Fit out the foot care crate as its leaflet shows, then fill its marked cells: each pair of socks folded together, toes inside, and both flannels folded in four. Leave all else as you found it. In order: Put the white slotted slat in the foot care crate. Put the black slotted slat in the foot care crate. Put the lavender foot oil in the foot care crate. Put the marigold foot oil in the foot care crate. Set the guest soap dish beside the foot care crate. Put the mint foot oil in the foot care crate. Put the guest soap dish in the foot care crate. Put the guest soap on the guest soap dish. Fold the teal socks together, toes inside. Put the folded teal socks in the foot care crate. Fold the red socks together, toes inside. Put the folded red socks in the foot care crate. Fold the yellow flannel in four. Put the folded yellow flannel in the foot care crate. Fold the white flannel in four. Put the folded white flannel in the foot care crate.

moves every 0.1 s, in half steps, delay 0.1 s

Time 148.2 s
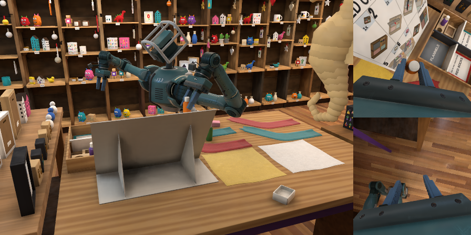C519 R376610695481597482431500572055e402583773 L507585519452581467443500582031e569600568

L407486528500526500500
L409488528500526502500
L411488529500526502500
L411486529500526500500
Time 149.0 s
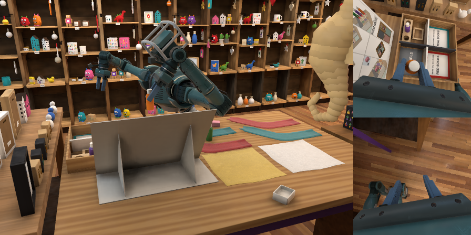C519 R376610694481597482431500572055e402583773 L466579532442581489481500598031e545592550

L418494518500522500500
L428502505500502500500
L440510489500480500500
L448516477500468502500
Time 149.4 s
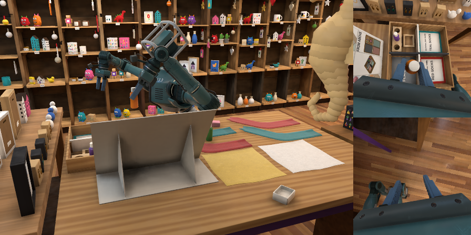C519 R376610694481597482431500572055e402583773 L452579533442581492486500599031e534590546

L453520473500466502500
L455522470498464500500
L455522470500464500500
L455522470500464500500
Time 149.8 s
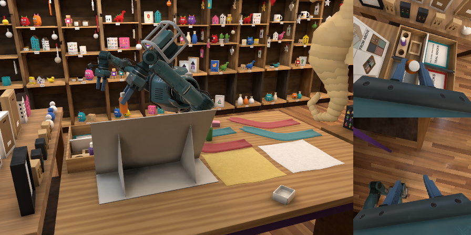C519 R376610694481597482431500572055e402583773 L441584527447581476459500591031e525590544

L457522468500466500500
L457522470498466500500e461496496
L457522472498464500500e461490498
L455520472498464500500e457492498
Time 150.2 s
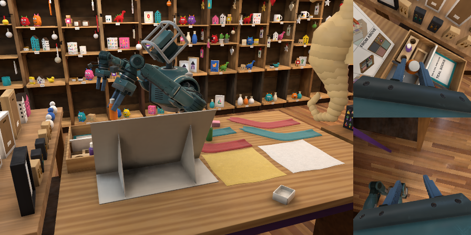C519 R376610694481597482431500572055e402583773 L432589520455581463437500578031e516589543

L455522470500466502500e445500498
L457524470500466500500e443502500
L459524472500464500500e442500503
L458520474498464500500e444492506
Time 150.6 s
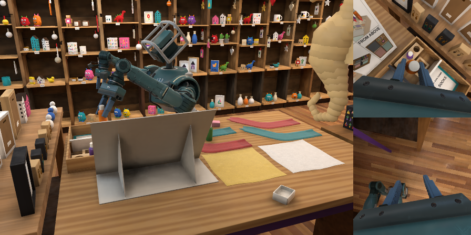C519 R376610694481597482431500572055e402583773 L423594514466581453419500559031e505589543

L458522474500466500500e443494509
L457520472500466500500
L457524472500466500500
L461526471498464500500
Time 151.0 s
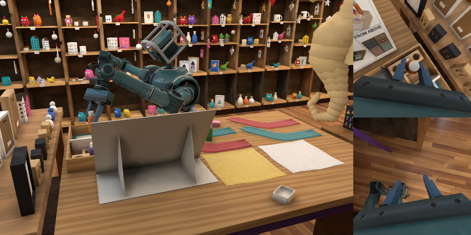C519 R376610694481597482431500572055e402583773 L414598508479581446407500536031e491587545

L465528471498464500500
L470532472500466500500
L472536472500466500500
L476536473498466500500
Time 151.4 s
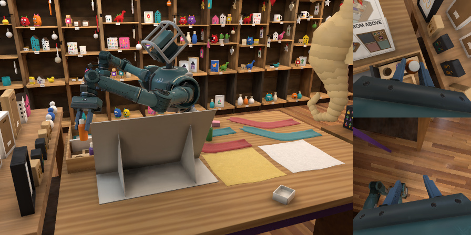C519 R376610694481597482431500572055e402583773 L407605502494581442401500511031e478587550

L479534479498468500500
L486532486500478500500
L491530491
L497528494
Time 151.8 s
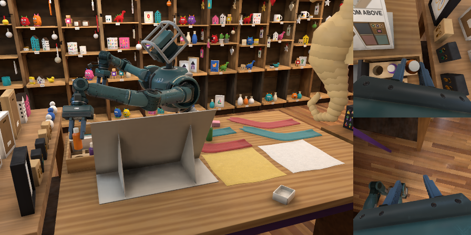C519 R376610695481597482431500572055e402583773 L404612498504581442400501495031e469588555

L498528498
L500528500
L500526502
L500516500500500502500
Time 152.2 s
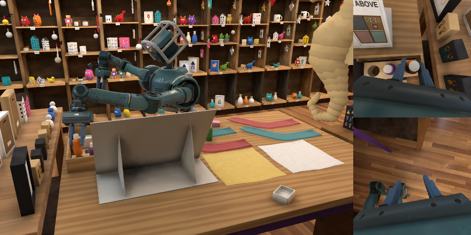C519 R376610694481597482431500572055e402583773 L403618498503581441400501495031e470591554

hold
L500500500
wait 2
L500502500
L500504500
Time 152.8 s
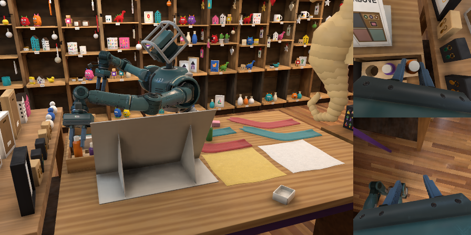C519 R376610695481597482431500572055e402583773 L403619498503581442400500495031e471592554

L500506500
L500506500
L500506500
L500506500
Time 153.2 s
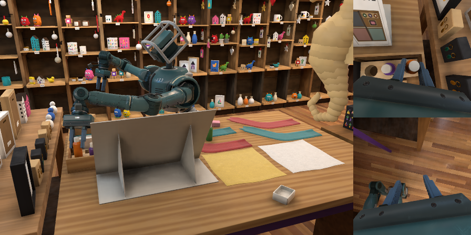C519 R376610694481597482431500572055e402583773 L403620498503581441400500495031e471593553

L500506502
L500504502
L500504500
L500506500
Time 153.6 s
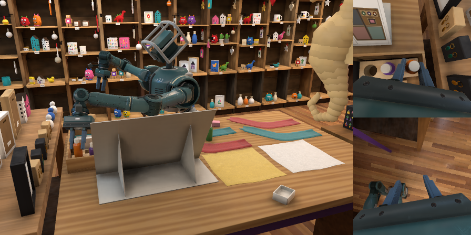C519 R376610695481597482431500572055e402583773 L403621498503581441400500495031e471593553

L500506500
L500506500
L500508500
L500510500
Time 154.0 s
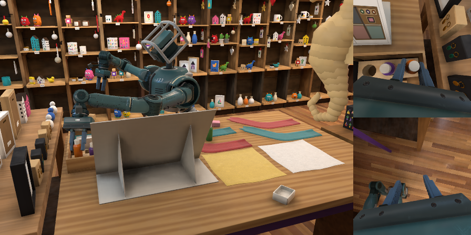C519 R376610694481597482431500572055e402583773 L403623498503581441400500495031e471594553

L500512500
L500512500
L500510500
L500510500
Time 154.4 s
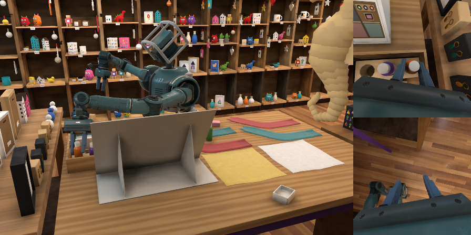C519 R376610694481597482431500572055e402583773 L403625498503581441400500495031e472595553

L500510500
L500510500
L500506500
L500504500
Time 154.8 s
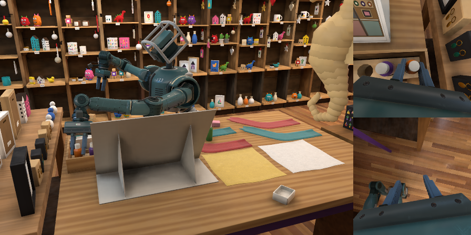C519 R376610694481597482431500572055e402583773 L403627498503581441400500495031e472596553

L500504500
L500504500
L500506500
L500508500
L500500500
hold
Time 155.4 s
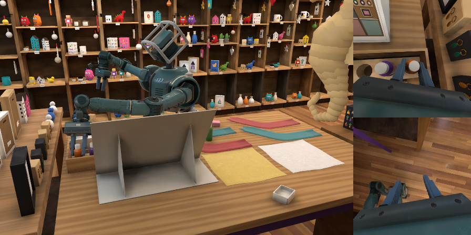C519 R376610695481597482431500572055e402583773 L403628498503581441400500495031e472596553

hold
hold
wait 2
L500500500500500500510
L500500500500500500506
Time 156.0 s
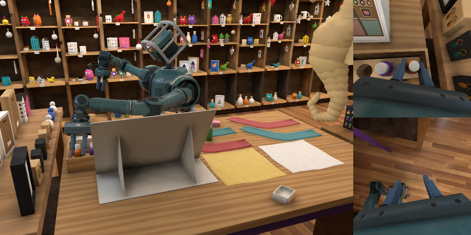C519 R376610695481597482431500572055e402583773 L403628498503581441400500495035e472596553

hold
hold
L500496502
L499482504
L497466507
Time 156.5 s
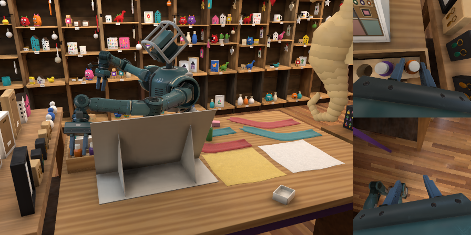C519 R376610694481597482431500572055e402583773 L403627498503581441400500495037e472596553

L497460509
L497460509
L497460509
L497460509
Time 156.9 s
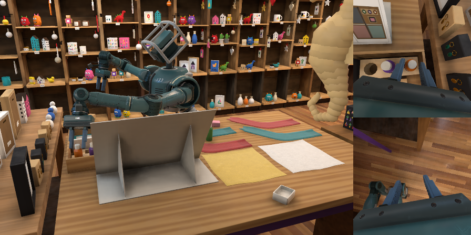C519 R376610694481597482431500572055e402583773 L403620500503581441400500495037e471593553

L497462507
L497466505
L499480504
hold
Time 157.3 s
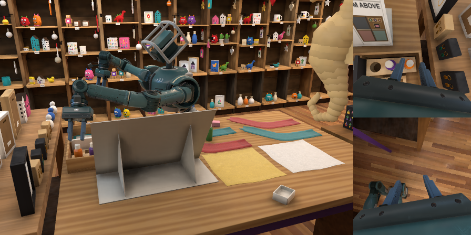C519 R376610695481597482431500572055e402583773 L402611501503581442400500495037e469588555

hold
L518482510500514500503
L537462519500528498506
L548450523498534500500
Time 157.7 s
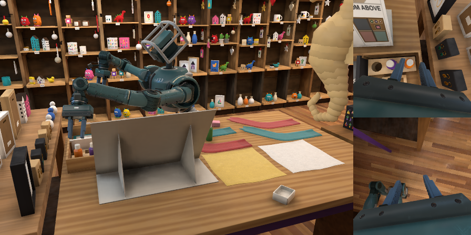C519 R376610694481597482431500572055e402583773 L404609503499581441400500502042e476588551

L546454525500534500500
L547456527502534500500
L549460527502536498504
L551464529500536500500
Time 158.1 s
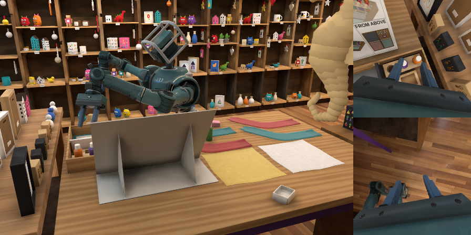C519 R376610694481597482431500572055e402583773 L414599508484581443404500526047e491587545

L551470533500534500500
L554474534500534500500
L554476534502536500503
L555478532502536498500
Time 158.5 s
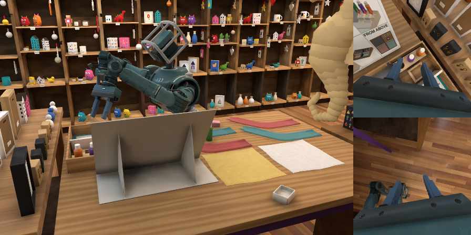C519 R376610695481597482431500572055e402583773 L425593515470580448413500550050e506588543

L556476534500534498500
L556476534500534500500
L556476536502534500503
L554476534502534500500
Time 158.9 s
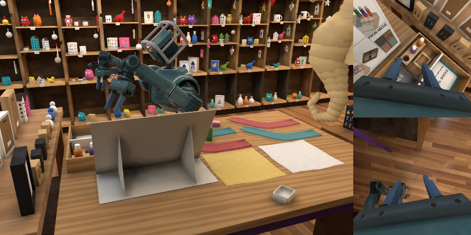C519 R376610695481597482431500572055e402583773 L437588522459580457429501570053e520589543

L554476534500536500500
L556476534500536500500
L560476534502532500503
L562482523502524498500
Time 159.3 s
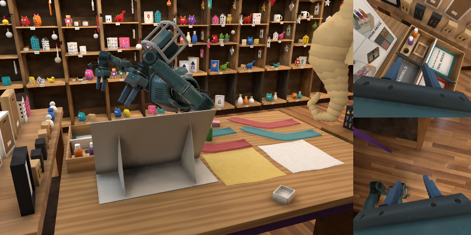C519 R376610694481597482431500572055e402583773 L448583530449580469449501586056e532590545

L568488510500514498500
L578496494500500500500
L584502483500488500503
L587506475502482500500
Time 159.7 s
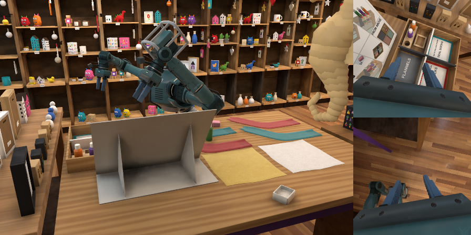C519 R376610694481597482431500572055e402583773 L464581531447580473454501589059e545592550

L589506473502480500500
L591506472500478500500
L589506473500478498503e551516533
L589506473500480498500e545518532
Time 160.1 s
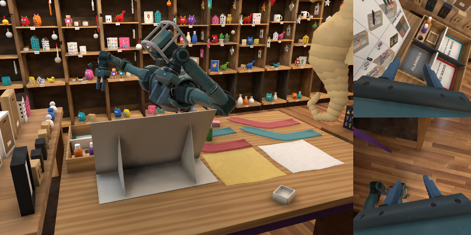C519 R376610694481597482431500572055e402583773 L483582526452581465442500581062e557595557

L589508473500480500500e546516540
L591508472500480500500e558502550
Re500498500 L591508472500480500503e562486564
L589506473500480500500e561476572
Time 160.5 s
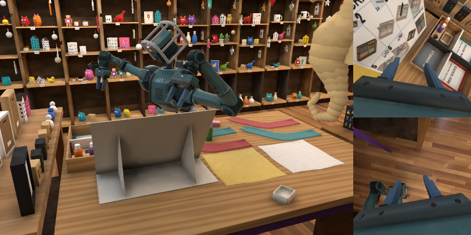C519 R376610694481597482431500572055e402583773 L502584520458581459431500572065e569596568

L589506473500480500500e548482562
L586508469498478500500e533500546
L583514463498474500504
L579518458496470501500
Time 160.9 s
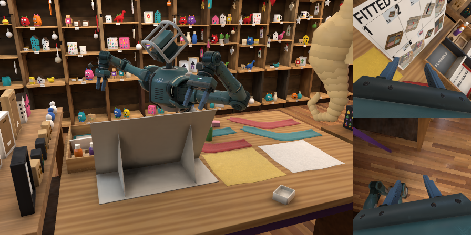C519 R376610695481597482431500572055e402583773 L520585514464580452420500560069e577595579

L574520455494468501500
L572522451492466501500
L570524451492466501503
L570526451494466501500e510508515
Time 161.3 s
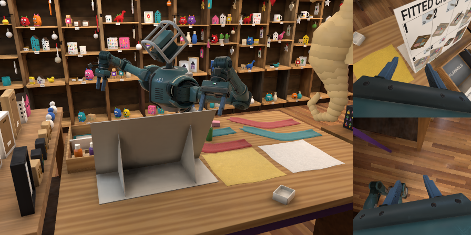C519 R376610695481597482431500572055e402583773 L536590504476578442408501540072e580596585

L572524451494466501500e505508509
Re498504498 L570524451492466501500e503508508
L572524451492466501504e503504508
L572524451492466501500e500502502
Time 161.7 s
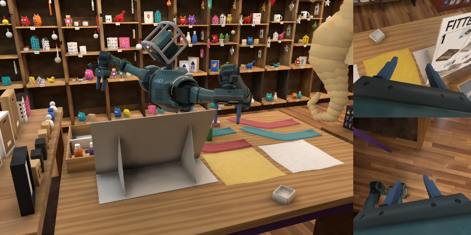C519 R376610694481597482431500572055e401583773 L551595494490575434401502516076e581597586

L570526453492466501500e500500500
Re500500500 L566524454492466501500e497502492
L560526455492466501503
L548528454492468499500
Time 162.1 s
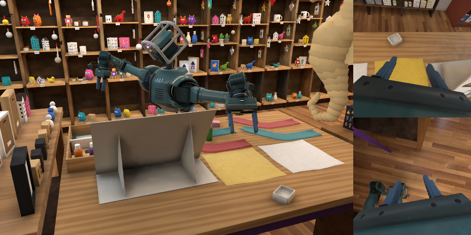C519 R376610695481597482431500572055e401583773 L566601484507571430400501491079e581597585

L538530456491472497500
L530530457491474495500
L526530458491474495500
L524530460491474495500
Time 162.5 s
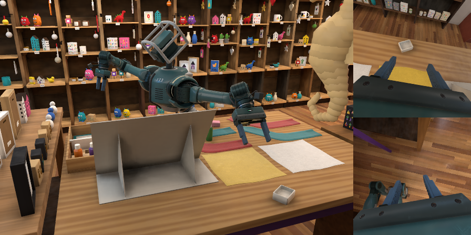C519 R376610694481597482431500572055e401583773 L574607475523567429404502471079e578597581

L524532460491474495504e479506471
L524532458491472495500
L524532458491472495503
L524530460491474495500
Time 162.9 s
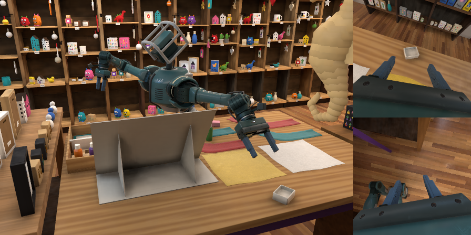C519 R376610695481597482431500572055e401584773 L579613467537562431411502455083e575597576

L524532460491474495500
L524532460491474495500
L524532460491474495503
L525532462491472497500
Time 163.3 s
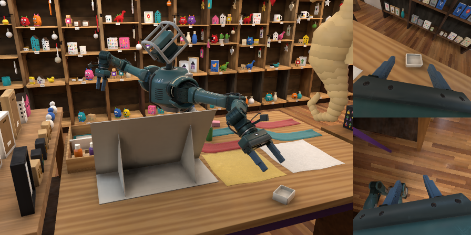C519 R376610694481597482431500572055e401584773 L585621458554556437423502436086e566597565

L521530465491474497500
L513518478495484497500
hold
hold
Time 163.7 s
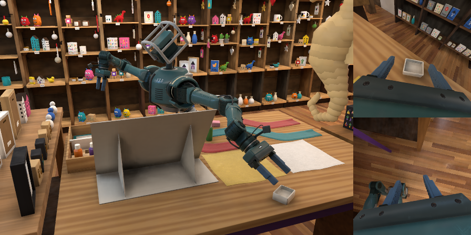C519 R376610694481597482431500572055e401584773 L589625452564552443433500425087e558597558

hold
L500500500
hold
L500502498
L501506496
L501510496
